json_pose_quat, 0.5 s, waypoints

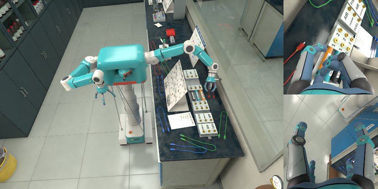R 401 -120 1186, 0 0 -100, 0 100 0, 126, tips 0 -73 123, 72 0 123, 0 72 123, -72 0 123. L 228 767 972, 62 -15 -77, 76 -13 64, 0, tips 0 -14 99, 20 0 123, 0 15 78, -20 0 123. Base. Camera 1345 229 2226, -67 -5 -74, 3 100 -8
{"right": {"position": [0.401, -0.120, 1.186], "rotation": [0.001, 0.000, -1.000, 0.000], "gripper": 0.126, "thumb": [0.000, -0.073, 0.123], "index": [0.072, 0.000, 0.123], "middle": [0.000, 0.072, 0.123], "ring": [-0.072, 0.000, 0.123]}, "left": {"position": [0.228, 0.767, 0.972], "rotation": [0.271, 0.725, 0.600, 0.202], "gripper": 0.000, "thumb": [0.000, -0.014, 0.099], "index": [0.020, 0.000, 0.123], "middle": [0.000, 0.015, 0.078], "ring": [-0.020, 0.000, 0.123]}, "base": [0.000, 0.000, 0.000]}

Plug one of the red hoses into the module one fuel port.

{"left": {"position": [0.171, 0.804, 0.913], "rotation": [0.263, 0.700, 0.625, 0.222], "thumb": [0.000, -0.023, 0.085], "middle": [0.000, 0.017, 0.079]}}
